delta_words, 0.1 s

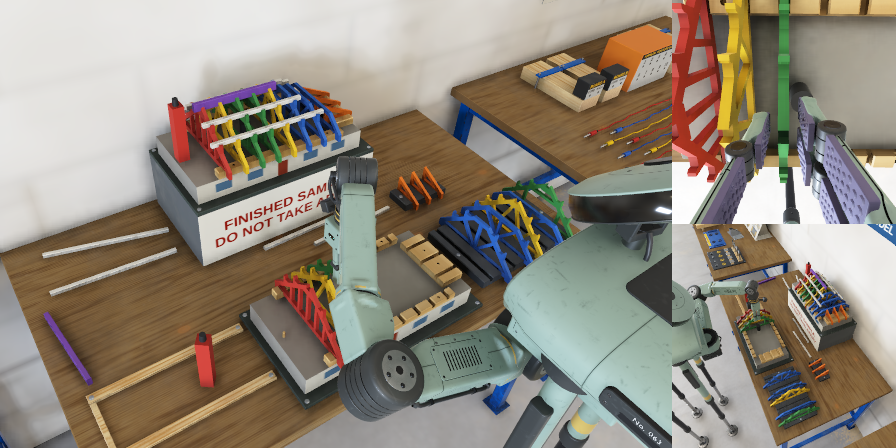R 80 888 814, 0 100 0, 82 0 58, 24. Base. Camera 1062, 5 68 73, 100 -7 0

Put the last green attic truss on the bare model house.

R up 6 B500500500
